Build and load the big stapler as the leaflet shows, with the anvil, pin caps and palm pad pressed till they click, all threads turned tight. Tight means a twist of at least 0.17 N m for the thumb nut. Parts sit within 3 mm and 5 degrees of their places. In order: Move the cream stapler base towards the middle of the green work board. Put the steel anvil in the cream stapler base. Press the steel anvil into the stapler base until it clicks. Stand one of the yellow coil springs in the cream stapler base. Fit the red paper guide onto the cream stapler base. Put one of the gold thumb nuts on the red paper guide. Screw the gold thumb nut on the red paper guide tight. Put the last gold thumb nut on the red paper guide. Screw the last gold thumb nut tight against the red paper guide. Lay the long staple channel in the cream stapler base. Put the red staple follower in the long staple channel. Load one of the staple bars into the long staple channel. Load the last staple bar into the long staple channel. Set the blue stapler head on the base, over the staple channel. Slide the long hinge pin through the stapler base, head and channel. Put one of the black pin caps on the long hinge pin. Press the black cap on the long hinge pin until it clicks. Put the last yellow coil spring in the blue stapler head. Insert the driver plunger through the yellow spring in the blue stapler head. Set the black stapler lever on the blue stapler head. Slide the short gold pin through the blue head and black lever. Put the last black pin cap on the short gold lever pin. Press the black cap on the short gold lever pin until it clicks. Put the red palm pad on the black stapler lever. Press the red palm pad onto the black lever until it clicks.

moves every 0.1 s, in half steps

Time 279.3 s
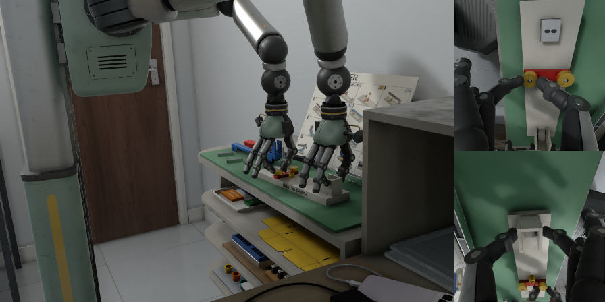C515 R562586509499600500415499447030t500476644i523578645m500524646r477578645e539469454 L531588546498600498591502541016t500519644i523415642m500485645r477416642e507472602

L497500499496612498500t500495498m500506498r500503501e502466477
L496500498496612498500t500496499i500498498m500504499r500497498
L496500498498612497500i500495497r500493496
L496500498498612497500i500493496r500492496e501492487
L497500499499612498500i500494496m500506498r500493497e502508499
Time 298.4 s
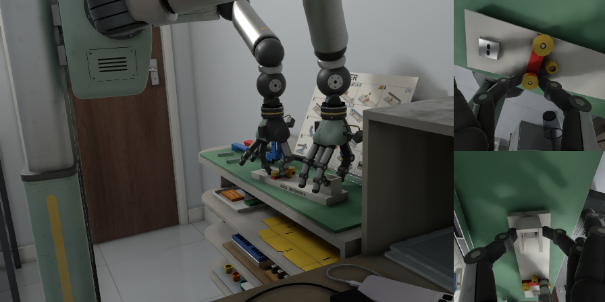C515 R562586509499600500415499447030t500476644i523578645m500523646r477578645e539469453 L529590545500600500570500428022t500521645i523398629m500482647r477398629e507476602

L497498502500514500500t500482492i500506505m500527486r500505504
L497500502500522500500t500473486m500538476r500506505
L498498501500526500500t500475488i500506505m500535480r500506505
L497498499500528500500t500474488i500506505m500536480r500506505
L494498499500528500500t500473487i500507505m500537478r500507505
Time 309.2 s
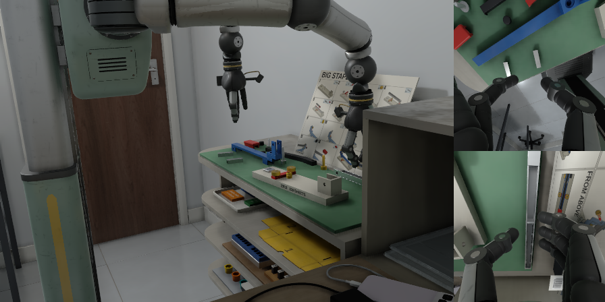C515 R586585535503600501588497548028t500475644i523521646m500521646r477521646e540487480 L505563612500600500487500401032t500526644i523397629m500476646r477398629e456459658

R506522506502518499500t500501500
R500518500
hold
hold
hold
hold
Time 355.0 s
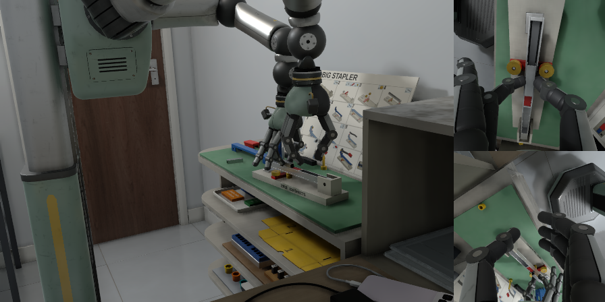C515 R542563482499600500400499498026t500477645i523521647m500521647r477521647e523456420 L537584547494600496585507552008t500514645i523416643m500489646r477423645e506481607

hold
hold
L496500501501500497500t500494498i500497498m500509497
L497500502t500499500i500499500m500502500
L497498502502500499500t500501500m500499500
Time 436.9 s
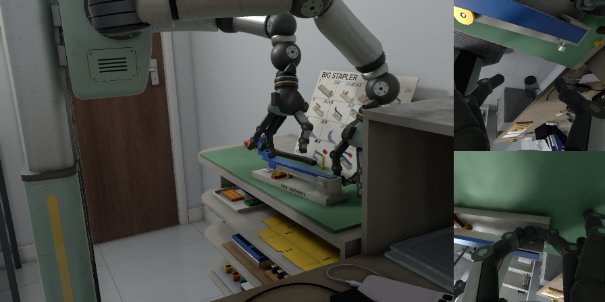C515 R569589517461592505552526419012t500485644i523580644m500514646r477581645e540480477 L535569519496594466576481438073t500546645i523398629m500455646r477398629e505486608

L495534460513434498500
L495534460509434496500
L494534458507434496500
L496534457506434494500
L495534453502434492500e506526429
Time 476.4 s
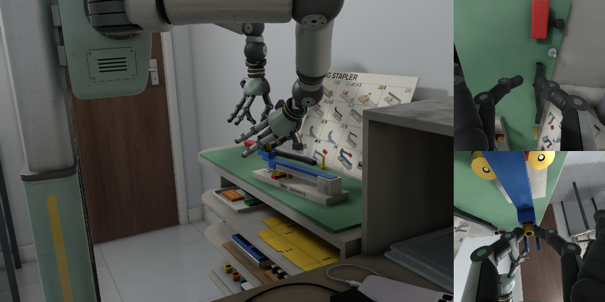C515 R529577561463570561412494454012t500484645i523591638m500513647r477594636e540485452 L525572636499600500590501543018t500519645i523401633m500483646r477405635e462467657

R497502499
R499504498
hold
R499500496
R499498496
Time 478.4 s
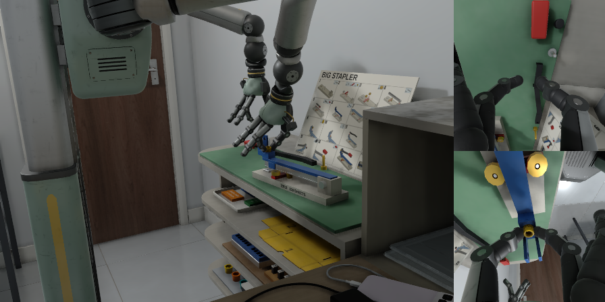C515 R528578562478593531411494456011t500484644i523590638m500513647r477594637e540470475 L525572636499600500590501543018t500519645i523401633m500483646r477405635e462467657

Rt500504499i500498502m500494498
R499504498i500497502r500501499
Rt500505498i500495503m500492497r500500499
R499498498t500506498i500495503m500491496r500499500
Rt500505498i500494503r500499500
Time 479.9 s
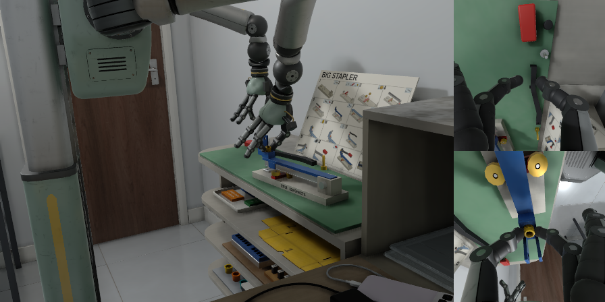C515 R528578562478593531411494456013t500483644i523580645m500514647r477588641e540470475 L529573640498600500594502533018t500519645i523401633m500483646r477405635e464467656

Rt500499500m500501500 L534532537499534503500e538530482
Rt500497500m500502500 L533534536499532503500
Rt500495500m500504500 L521534524498522501500
L509528511
Rt500498501i500511494m500504500r500507495 L499518503502502499500
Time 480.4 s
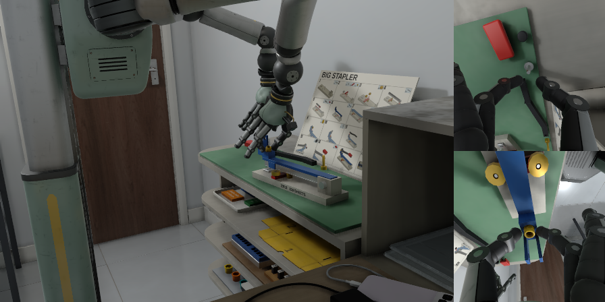C515 R528578562478593531411493455021t500479644i523580645m500518647r477588641e540470475 L535582648496600499599504514018t500519645i523401633m500483646r477405635e472473652

R497496495i500516490r500511492
R501484490i500517489r500511492 L498498497
R504468481500502500500i500511492
R507466452494506499500i500508493r500505496
R512476420490510499500t500499500i500505495
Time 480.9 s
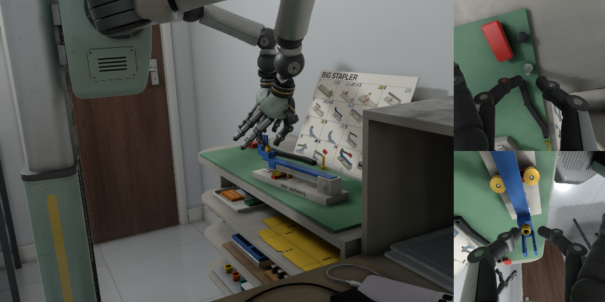C515 R529572555479593529409493458023t500479645i523599632m500520647r477600632e540466470 L535582648497600499599503513018t500519645i523401633m500483646r477405635e472474652

R515482396486516497500r500504496
R518482380483520497500e488466424
R519482377481524496500e483462427
R517484378479526494500i500501500
R517484381478526493500
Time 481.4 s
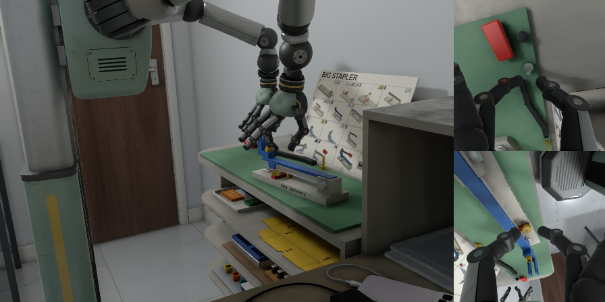C515 R535568523488598517402492480024t500478645i523603629m500520647r477602629e536458449 L535582648497600499599503513018t500519645i523401633m500483646r477405635e472474652

R518484380480528492500
R518484380482526491500e473500424
R517486378482524491500e471512421
R517486388486520493500e468522420
R515488404488516493500
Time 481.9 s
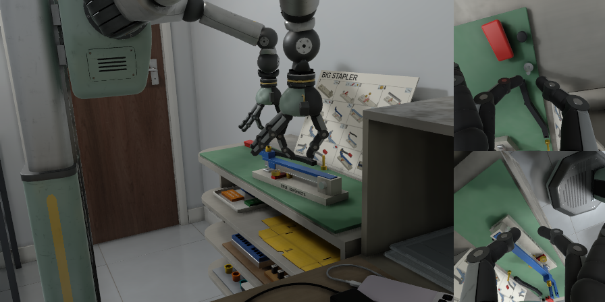C515 R540564492498600504400498503024t500478645i523603629m500520647r477603629e528458426 L535582647497600499599503513018t500519645i523401633m500483646r477405635e472474652

R511490426491512497500
R507492450493508497500
R504494473
hold
hold
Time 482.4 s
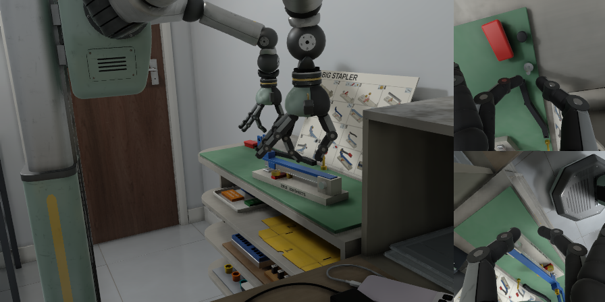C515 R542563482500600500400500507024t500478645i523603629m500520647r477603629e523459418 L535582647497600500599503513018t500519645i523401633m500483646r477405635e472474652

R498500501
hold
hold
L496508498
L494520494e503522501
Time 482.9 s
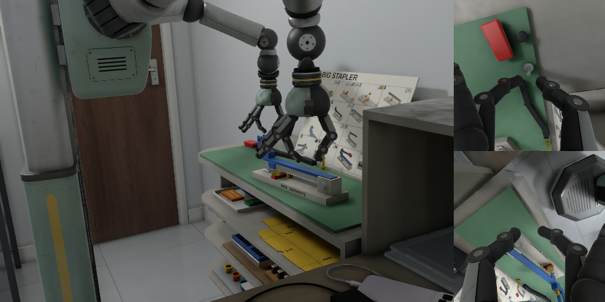C515 R542563482500600500400500507024t500478645i523603629m500520647r477603629e523459418 L535584647497600500599503513018t500519645i523401633m500483646r477405635e472474652

L494530494e504532499
L496532498e508528497
L497528499e509522496
L497520499
L499510498
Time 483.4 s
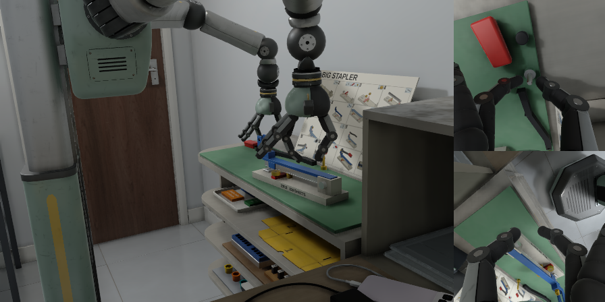C515 R542563482500600500400500507024t500478645i523603629m500520647r477603629e523459418 L534591647496600499599504513018t500519645i523401633m500483646r477405635e473480652

hold
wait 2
Lt500496499m500503500r500493494
Lt500494499m500505500
Lt500494500
Lt500495500m500505500
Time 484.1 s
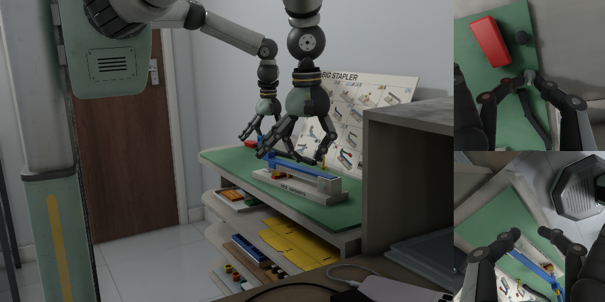C515 R542563482500600500400500507024t500478645i523603629m500520647r477603629e523459418 L534591647497600499599503513010t500514645i523401633m500487646r477400632e473480652

Lt500496500m500505500
Lt500495500m500505500
Lt500498499m500503498
Lt500494497i500498498m500509495r500500499
Lt500491495i500502501m500515492r500503503
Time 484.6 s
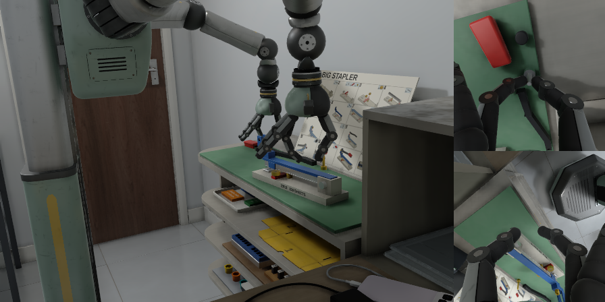C515 R542563482500600500400500507024t500478645i523603629m500520647r477603629e523459418 L534591647497600499599503513004t500512645i523402633m500490646r477401633e473480652

Lt500490495i500505504m500515493r500506505
Li500505504r500506505
Lt500491496i500503502m500515493r500506505
R498496501t500499500m500502500 L497494499i500502501r500505504
R498488511504506502500t500497500m500504500 L498478497i500502501
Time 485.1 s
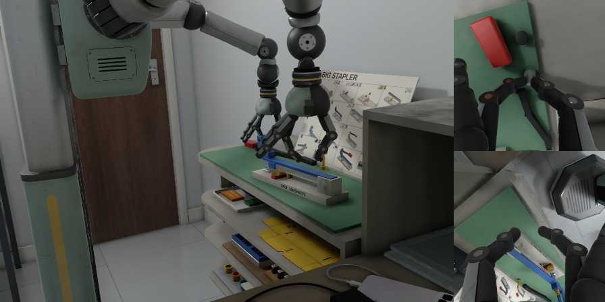C515 R542563483499600501400499508025t500478645i523603629m500521647r477603629e523459418 L534590647497600500599504513003t500511644i523410639m500490646r477410639e473480652

R498480523507514507500m500503500 L497460492498500497500i500504502r500502501
R499480542513524516500 L492454467492500491500i500505503
R498486559517534522500 L486454440483498482500i500506503r500502501
R498490566520544530500t500499500 L481456421476496475500i500505503r500504502
R500492565519548536500e517518518 L482456416470496469500
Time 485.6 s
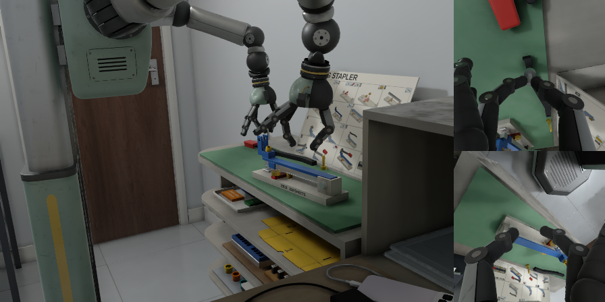C515 R542559497482597517409477536030t500475645i523603629m500523647r477603629e525461421 L532579633512598486598490516003t500511644i523417643m500490646r477414641e460477659

R502492564518552541500 L482456411465496466500i500504502r500504502
R500492562517550544500 L481460414464496464500i500502501r500504502
R500492558515550548500 L482462416461496463500r500505502
R500494555512546550500 L483464417460496462500i500501500r500504502
R500494555509544554500 L483464417460496462500r500504502
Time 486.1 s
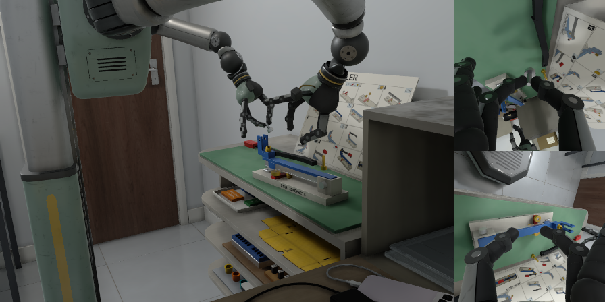C515 R542557514456579542452440564031t500475645i523603629m500523647r477603629e529470425 L529568609544579457590465527003t500511644i523420644m500490646r477420644e434482667

R500494555507542553500 L482464418460496462500
R501496552503540555500 L482466416460496462500i500502501r500502501
R499496553501536559500 L482466416460498462500
R500496555500532562500 L483464413462498465500e492520498
R502496557499528563500 L485464412465498468500e513522498
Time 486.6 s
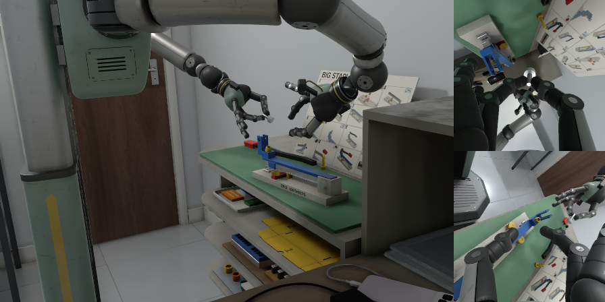C515 R542555530438549561514430570031t500475645i523603629m500523647r477603629e534485432 L525557586566542437574451545003t500511644i523422645m500490646r477422645e422488667

R498496559497524564500 L485466416470498472500
R498494562496520563500 L486472428477498477500
R498494566494516564500 L487476444484500484500
R497494572494512564500 L491482461489500491500
R496494570494508557500 L496490479
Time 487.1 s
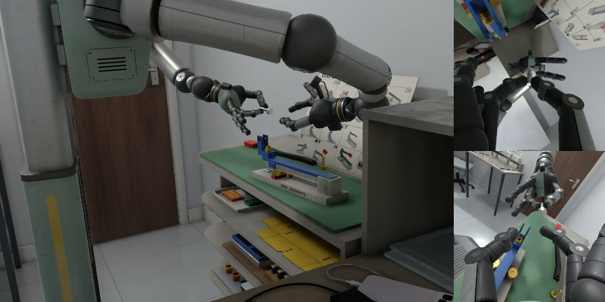C515 R542554546430515569557454568031t500475645i523603629m500523647r477603629e536504449 L523551571571521433566448554003t500511644i523422645m500490646r477422645e427494666

R493494562495504544500 L498498494499500498500
R487494549496502527500
R482496534499502513500
R486498514
hold
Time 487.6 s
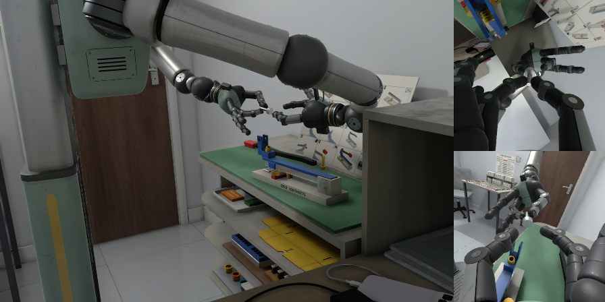C515 R539553558429501571567471568031t500475645i523603629m500523647r477603629e534512459 L523551571571520433566448554003t500511644i523422645m500490646r477422645e428495666

hold
hold
hold
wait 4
R489500502
R484502508
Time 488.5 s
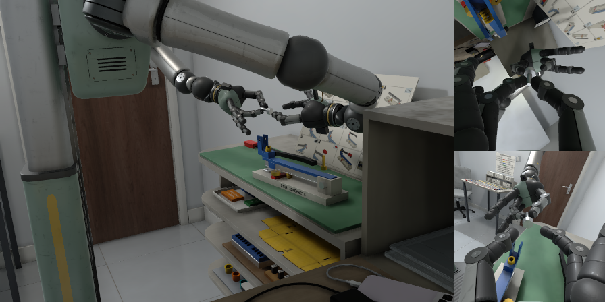C515 R538553558429501571567470568031t500475645i523603629m500523647r477603629e534512458 L523551571571520433566448554003t500511644i523422645m500490646r477422645e428495666

R479502512
R477502515499500498500
R475502517
R477500515
R482498512
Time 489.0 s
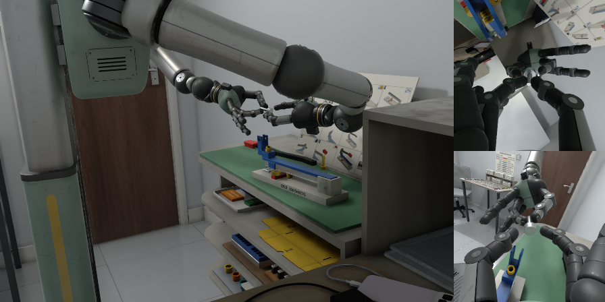C515 R532554563429502571567470568031t500475645i523603629m500523647r477603629e533516458 L523551571571520433566448554003t500511644i523422645m500490646r477422645e428495666

R485498510
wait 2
R499498498
hold
Rt500502500m500498500
R499498498t500506500m500494500
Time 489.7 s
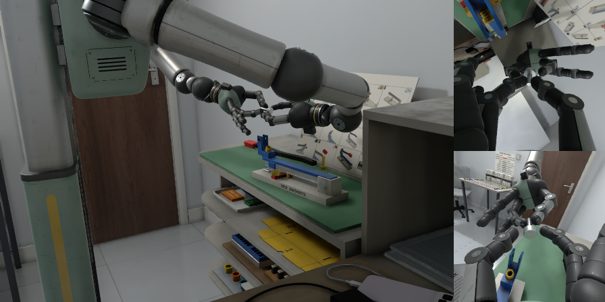C515 R531554565429502571567470568029t500476645i523603629m500522647r477603629e532518459 L523551571571520433566448554003t500511644i523422645m500490646r477422645e428495666

Rt500509500m500491500
R499498498t500511500
Rt500504499m500494498r500499501
Rt500506497i500497502m500489495r500496503
R499498498498500501500t500509496i500494505m500483493r500494505
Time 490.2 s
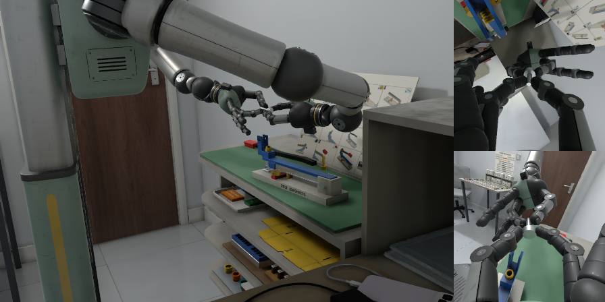C515 R531554565429502571567470568016t500482645i523602630m500516646r477601630e532518459 L523551571571520433566448554003t500511644i523422645m500490646r477422645e428495666

Rt500510496i500494505r500494505
R499498498500500500500t500510496i500494505r500494505
Ri500494505r500494505
Ri500493505r500493505
R498498497i500493504r500493504
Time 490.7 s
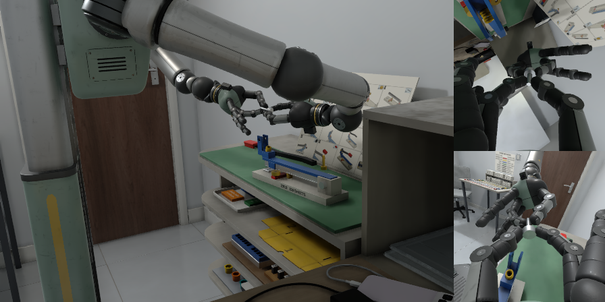C515 R531554565429502571567471568014t500483645i523591639m500515646r477591638e532517459 L523551571571520433566448554003t500511644i523422645m500490646r477422645e428495666

Ri500496503r500493504
Ri500495503r500493504 Lt500493497m500512495
Ri500495503r500493504 Lt500498499m500504499
Ri500498501r500493504 Lt500501500m500499500
Ri500498501r500494503
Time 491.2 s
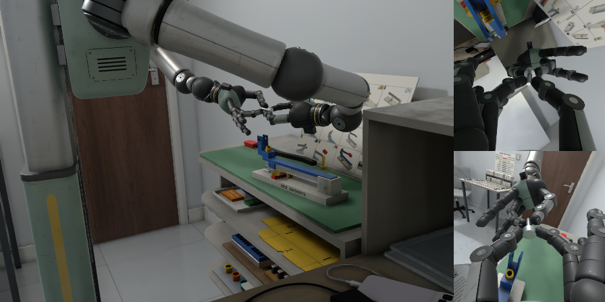C515 R531554565429502571567471568014t500483644i523585642m500515646r477582643e532518459 L523551571571520433566448554005t500512644i523422645m500489646r477422645e428495666

Lt500501500
Lt500501500m500500499
Ri500498501 Lt500503500m500497500
Lt500507500i500492496m500493500r500492496
L494498499t500507500i500486492m500493500r500486492
Ri500498501 L483494511i500483489r500481488
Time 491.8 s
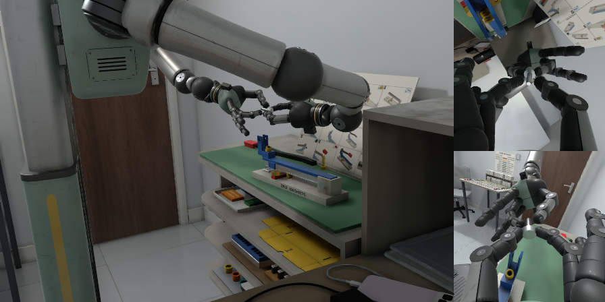C515 R531554565429502571567471568014t500483644i523583643m500515646r477578645e532517459 L523551571571520433566448554017t500517645i523416642m500483646r477415642e427495666

L475494524501500502500i500487491r500487491
L484502537508500512500i500489492r500489492
L503514544514498524500i500492494r500493495
L527526544523496538500
L545534539528496546500i500497498
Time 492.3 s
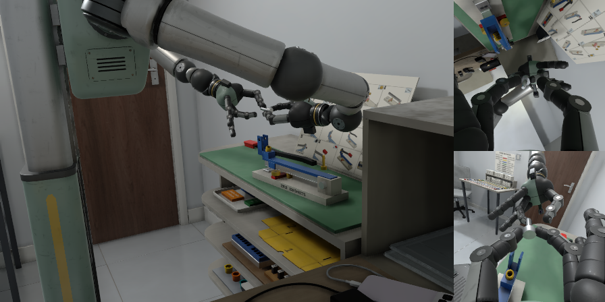C515 R531554565429502571567471568014t500483644i523582644m500515646r477578645e532517459 L521553580569534436572453552022t500520645i523400631m500481646r477398630e420489667

L552532538530494549500r500498498
R497498495 L552528538532490551500i500499499e598468495
R486498483 L548526536534488552500e620460485
R475500469502500499500 L547526534536488551500
R451502463504500492500 L544526531536488551500
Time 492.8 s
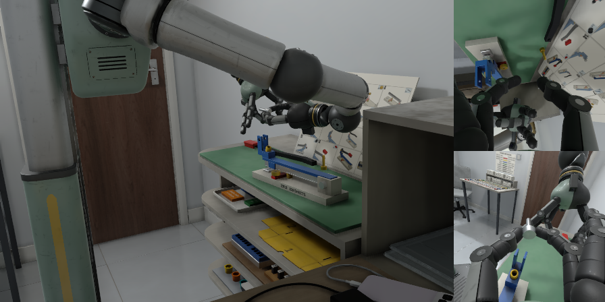C515 R529554562429502571567471568014t500483644i523582644m500515646r477578645e531518455 L535563592544580459585478548022t500520645i523398629m500481646r477399631e446481664

R431504462507498481500e477516426 L546528529538486549500
R436500468511496459500 L546530529539486548500e653462415
R447498475516496441500 L544534531539486548500e651468395
R458498480518492433500 L545538532540486546500e643482376
R463500484518488433500 L542548530538486542500
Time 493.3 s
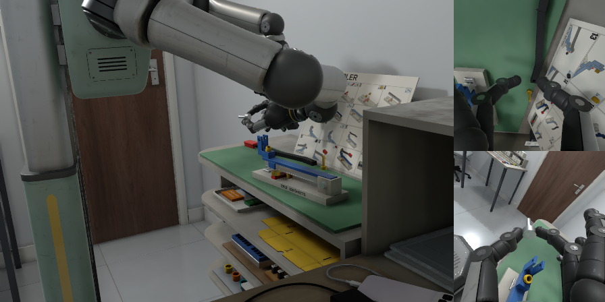C515 R514555554432522569546440565014t500483644i523582644m500515646r477578645e527516437 L548573603506600494584498555022t500520645i523397629m500481646r477399631e484473642

R468498488517482431500 L531556518533486536500
R471500488515478432500 L513562506528490527500
R476498492515476432500 L500554500518496517500
R478500496513472433500 L497540499509498506500
R482500498510468436500 L496522501503500501500
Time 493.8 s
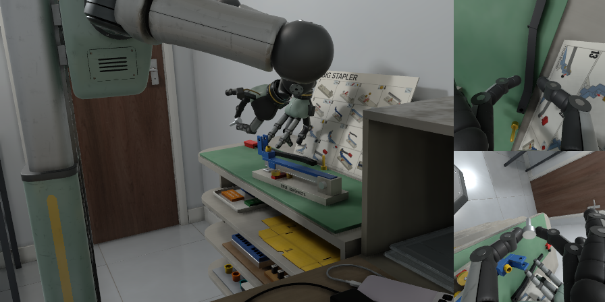C515 R508556552441550563493419558014t500483644i523581644m500515646r477578645e531505434 L552585605484598514579504561022t500520645i523397629m500481646r477399631e502481618

R486500500508466437500
R492498503507462438500
R498500504505460442500e527448544
R504500507503456443500
R510500508500454445500
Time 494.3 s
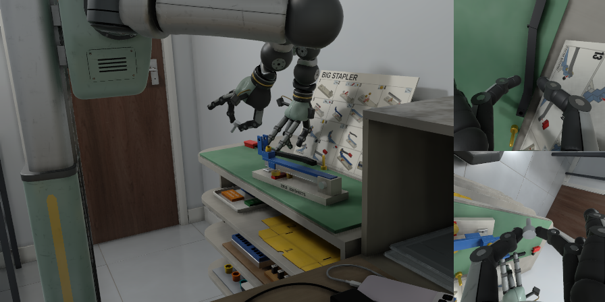C515 R507557552460578548427441535014t500483644i523581644m500515646r477578645e537492443 L552587606485598514579503561022t500520645i523397629m500481646r477399631e502482618

R514500510498452446500
R518502512495450448500
R523502516491448451500
R527502518489446454500
R535504520487448458500
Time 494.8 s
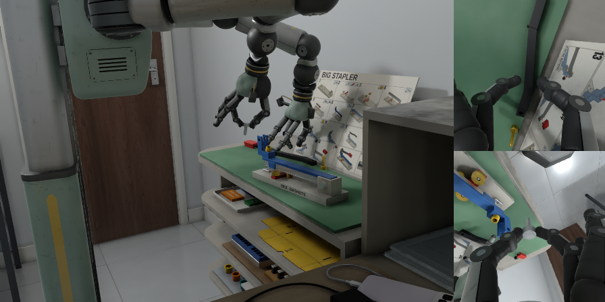C515 R514558556482594529402483493014t500483644i523581644m500515646r477578645e541478463 L552587606485598514579503561022t500520645i523397629m500481646r477399631e502482618

R544508523486452461500e496450584
R554518527492470477500
R555528526497490492500
R535536513
R509534503
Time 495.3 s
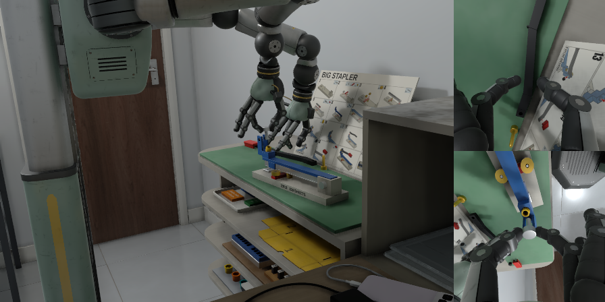C515 R526563562493598520405499470014t500483644i523581644m500515646r477578645e540475477 L552587606485598514579504561022t500520645i523397629m500481646r477399631e502481618

R497520499
hold
hold
R499498498
hold
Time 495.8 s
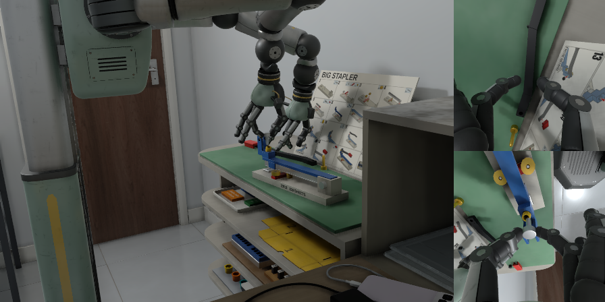C515 R527567562493598520404499471014t500483644i523581644m500515646r477578645e540476477 L552587606485598514579503561022t500520645i523397629m500481646r477399631e502481618

hold
hold
R499498498
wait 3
R500500500
R502502503501500502500
R502504503
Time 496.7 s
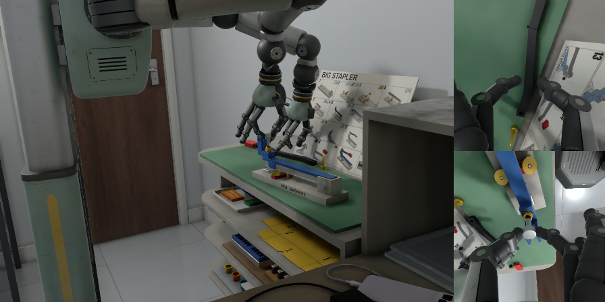C515 R527568562493598520404499471014t500483644i523581644m500515646r477578645e540477477 L552587606485598514579503561022t500520645i523397629m500481646r477399631e502481618

R500504500501500502500
R499504498
R499504498
R499506498
R497508499
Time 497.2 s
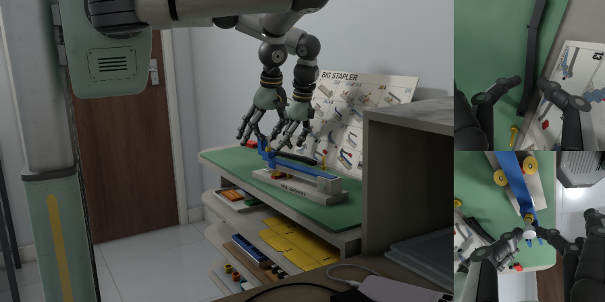C515 R528570562492598521404498471014t500483644i523581644m500515646r477578645e540478477 L552587606485598514579503561022t500520645i523397629m500481646r477399631e502481618

R497508499
R499506498
R499508498
R499508498
R497508499
